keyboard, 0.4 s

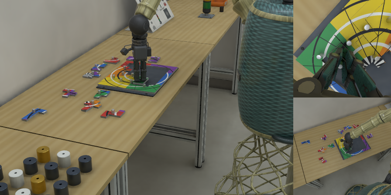R -36 702 1711, 0 100 -1, -14 1 99, 11. Base. Camera 747, 0 43 90, 100 1 0

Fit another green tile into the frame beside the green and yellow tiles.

> f9 w1 x4
